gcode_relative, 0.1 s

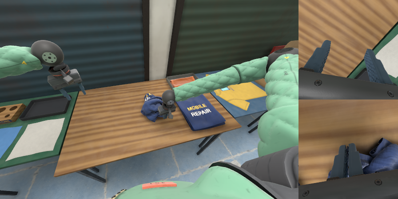R 543 -242 860, 3 0 -100, -9 100 0, 4. L 614 244 1132, 0 0 -100, -35 94 0, 61. Base. Head -14 46. Camera 141 -19 1507, 67 -17 -72, -25 -97 0

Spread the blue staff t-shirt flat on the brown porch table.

T1 G91 G1 X-5.0 Y-8.3 Z9.4 A0.1 B-1.0 C0.1 S0.0
T2 G91 G1 X-0.4 Y-0.9 Z0.4
